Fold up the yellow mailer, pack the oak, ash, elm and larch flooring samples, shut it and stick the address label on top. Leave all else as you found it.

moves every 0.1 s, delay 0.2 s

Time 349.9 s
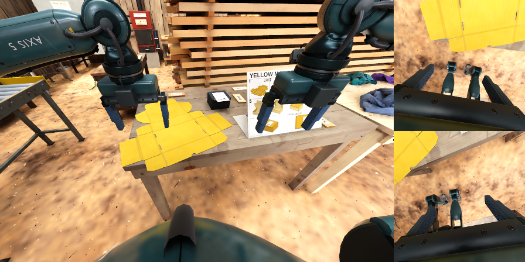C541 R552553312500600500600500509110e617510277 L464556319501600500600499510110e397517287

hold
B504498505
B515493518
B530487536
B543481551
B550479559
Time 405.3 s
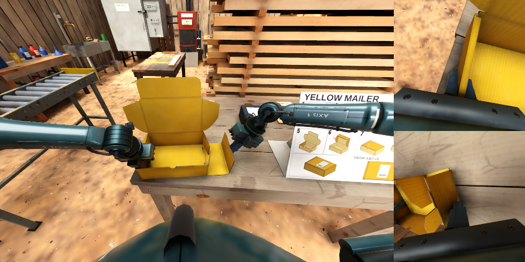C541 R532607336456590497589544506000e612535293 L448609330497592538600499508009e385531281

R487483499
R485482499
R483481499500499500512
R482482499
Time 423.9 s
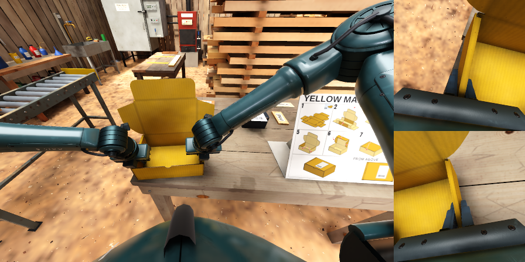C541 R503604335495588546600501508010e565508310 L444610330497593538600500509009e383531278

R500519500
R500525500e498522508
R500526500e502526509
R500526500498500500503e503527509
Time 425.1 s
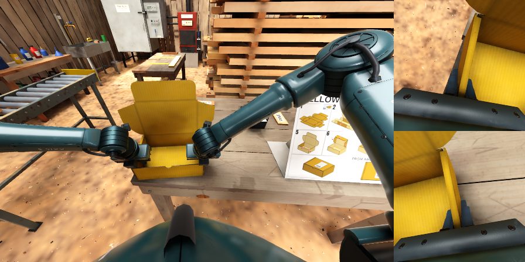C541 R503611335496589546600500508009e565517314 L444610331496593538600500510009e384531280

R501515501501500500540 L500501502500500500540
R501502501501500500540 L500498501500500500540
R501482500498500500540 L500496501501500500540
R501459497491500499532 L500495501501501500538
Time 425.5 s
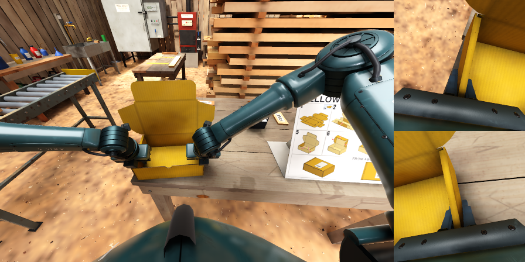C541 R503610334496590544600500508028e566516313 L444610330496593537600500510022e383531279

R503444492484500500500 L500483499498501500500
R507443489480500503500 L500465497492500499500
R516447486479498508500 L500451494488500499500
R527452483481496514500 L499446491487500499500
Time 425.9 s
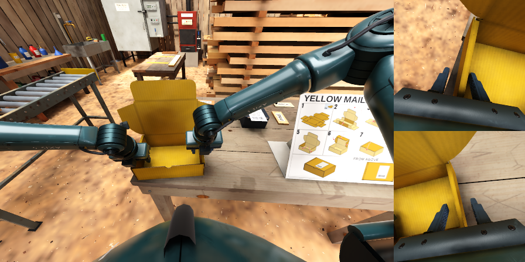C541 R505591332496597525600502507060e576507307 L444602329497594533600500509052e383527277

R537458481485496515500 L495449486490501498500
R543462481490496512500 L488453480495501497500
R546466481495496508500e553509460 L482457475499500496500
R548469482499497505500e547509457 L480458473501500495500
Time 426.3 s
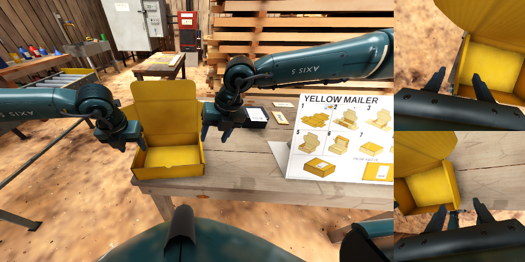C541 R519572324477597503597522510060e601510295 L442580323501598520600498508060e379520269

R551472483502498502500e541512456 L480458473501501495500
R552473484505500499500 L480458473500501496500
R553472486509502495500 L480458473500500496500e487503465
R554471487513504490500 L480458473501500496500e490503467
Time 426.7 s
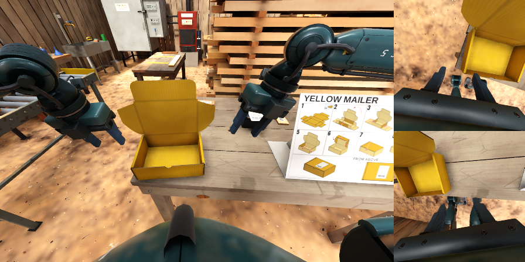C541 R538561318472596503595527513060e619515277 L435564313507597522599491507060e371520253

R542477490511504490500 L484467479501500497500
R521488495506502494500 L492484490
L497497499499500500500
hold
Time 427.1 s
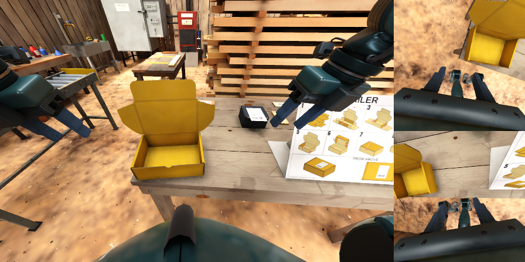C541 R557550313483597519598515512060e627520265 L427548303513597523599486506060e368521243

hold
B500499498
B500498492
B499496483
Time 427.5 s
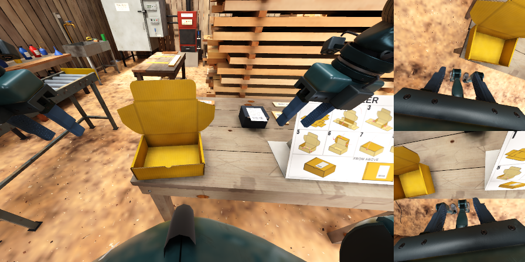C541 R557550313484597519598514512060e627520265 L427548303512597522599486506060e368521243

B499493473
B499490464
B498488455
B498487448
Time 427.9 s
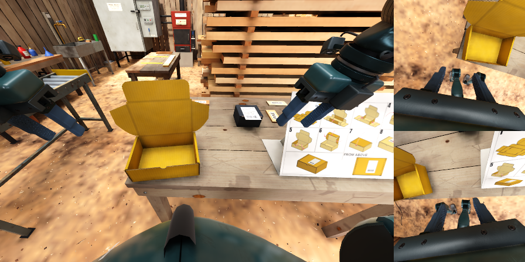C541 R557550313484597519598514512060e627520265 L427548303512597522599486506060e368521243

B497485441
B497483435
B497481429
B496480424
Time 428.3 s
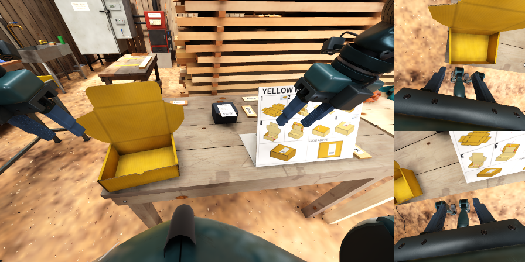C541 R557550313484597519598514512060e629520262 L427548303512597522599486506060e370521246

B496480421
R500500500 B496479418
B496479416
B496478416
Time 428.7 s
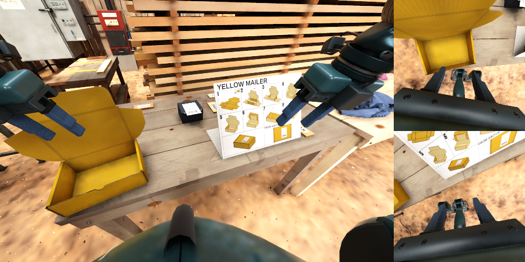C541 R557550313484597519598514512060e627520265 L427548303512597522599486506060e368521243

B496479417
B496479419
B496480421
B496480425
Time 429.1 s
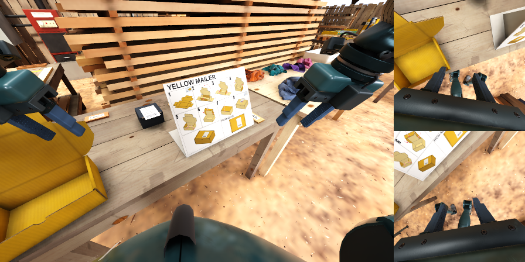C541 R557550314484597519598514512060e629520261 L427548303512597522599486506060e370521247

B497482431
B497483436
B497485441
B498487449
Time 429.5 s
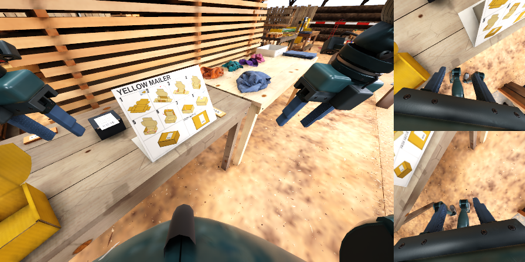C541 R557550314484597519598514512060e626520265 L427548303512597522599486506060e368521243

B498489457
B499491466
B499493474
B500496483
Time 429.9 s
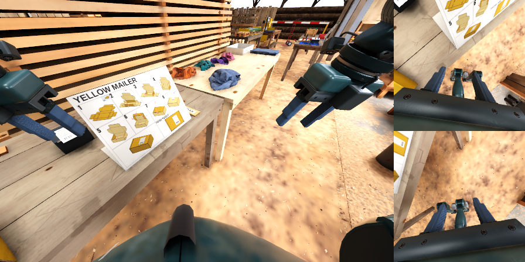C541 R557550314484597519598514512060e626520265 L427548303512597522599486506060e368521243

hold
B501502494
B503508486
B506514473
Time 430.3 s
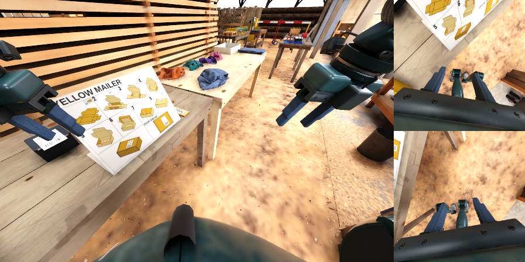C541 R557550314484597519598514512060e626520265 L427548303512597522599486506060e368521243

B510520462
B512525451
B514529443
B516532437
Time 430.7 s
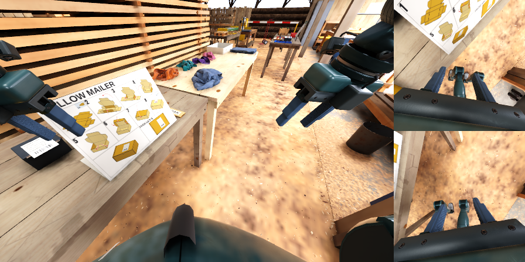C541 R557550314484597519598514512060e626520265 L427548303512597522599486506060e368521243

B518534433
B518535431
B518535431
B518534432
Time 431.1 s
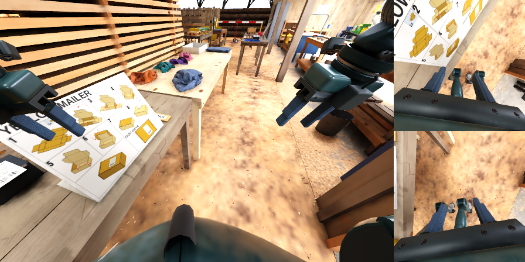C541 R557550314484597519598514512060e626520262 L427548303512597522599486506060e367521247

B517532437
B515529443
B512525451
B509520460
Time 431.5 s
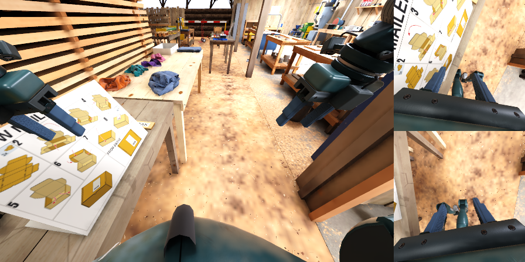C541 R557550314484597519598514512060e627520265 L427548303512597522599486506060e368521243

B507514471
B504509483
hold
hold
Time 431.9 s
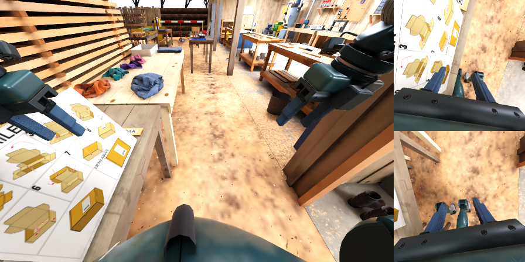C541 R557550314484597519598514512060e627520265 L427548303512597522599486506060e368521243

hold
hold
hold
hold
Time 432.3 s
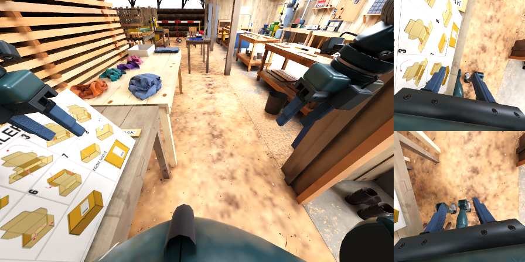C541 R557550314484597519598514512060e626520265 L427548303512597522599486506060e368521243

hold
L484482498502499487500
L468465496504497474500
L456460493505494468500
L454465491504492467526
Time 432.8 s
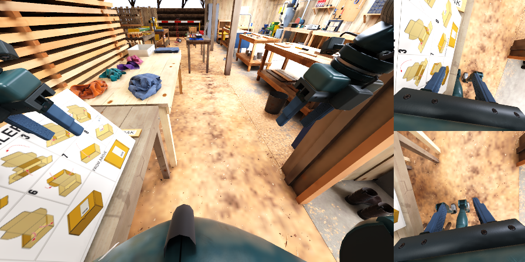C541 R557550314484597519598514512060e626520265 L421541302529592525595468507060e366528235

L451474490503489467500
L447484489503485468500
L445496488501482470500e505535468
L444506487499480472500e508535469
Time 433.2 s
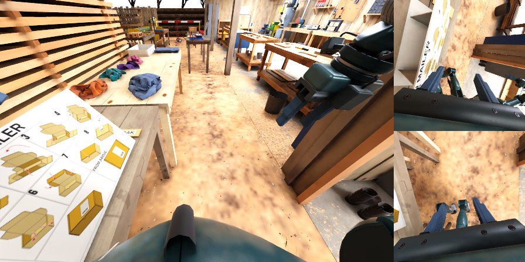C541 R557550314484597519598514512060e626520265 L403530298560571536572432515078e365542219

L445516488497478475500e510531471
L445523488494477477500e511526474
L447528487492478480500e510520479
L447531486490478482500e510516481
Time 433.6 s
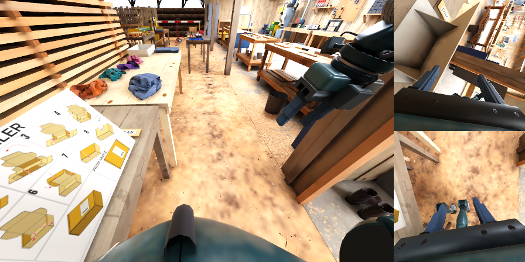C541 R557550314484597519598514512060e627520265 L376535291570543557527410534086e369555207

L448533484487477484500
L448533482485477485500
L449533478482477486500
L450534474480477487500e503497491
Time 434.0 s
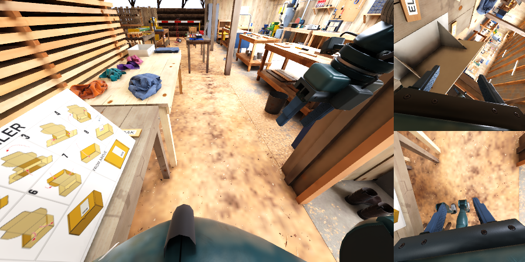C541 R557550314484597519598514512060e627520265 L354549284559537572489416552086e373560200

L452533468478477489500
L454532464477477490500
L457530459475477492500
L460530454473477493500
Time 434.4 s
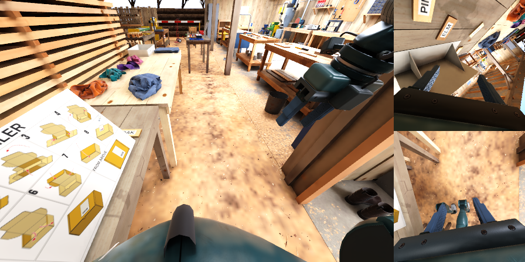C541 R557550314484597519598514512060e627520265 L333563271542551575455439566086e374557196

L464527449472477495500e500484493
L467525446471477496500e500485495
L470523443471477497500
L473522440471477499500
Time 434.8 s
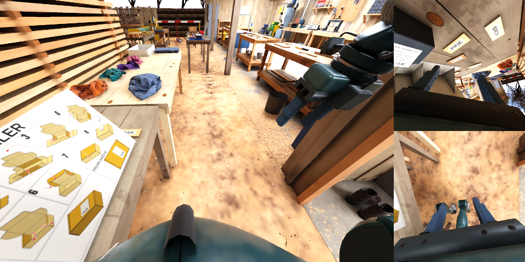C541 R557550314484597519598514512060e627520265 L318575250524575561428472563086e374550193

L477520437471478500500
L480518436472479501500
L482517434472479502500e502486495
L484516433472480503500e502490496
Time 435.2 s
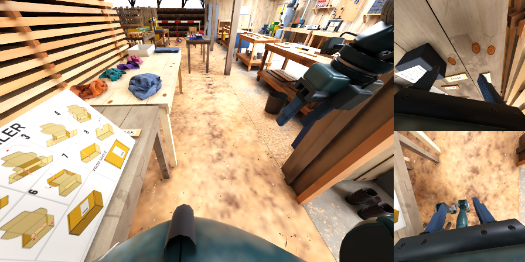C541 R557550314484597519598514512060e626520265 L309583227512593536411494546086e375543190

L487515432472480504500e502490496
L489513433473481504500e500492499
L491512432473482505500e502494499
L492511438475484506500e501498500
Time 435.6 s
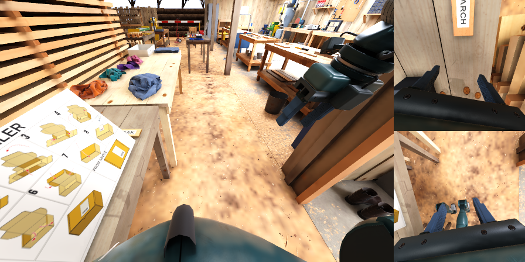C541 R557550314484597519598514512060e626519265 L303590199504600499402504517086e375538189

L496506460484490504500e501499500
L498502486
hold
hold
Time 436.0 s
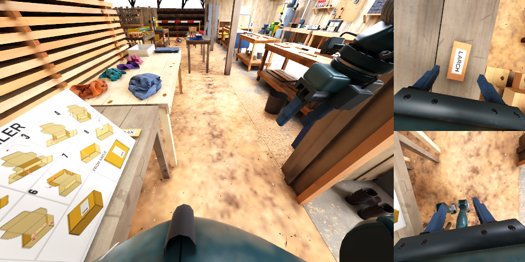C541 R557550314484597519598514512060e627520265 L301593178501596471400500497086e375538189

hold
hold
L500499500
L500499499
L500499499
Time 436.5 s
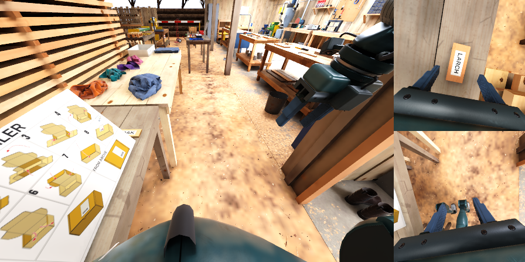C541 R557550314484597519598514512060e627520265 L301593178501596471400500498086e375538189

hold
hold
L501515501
L503529501500500500486
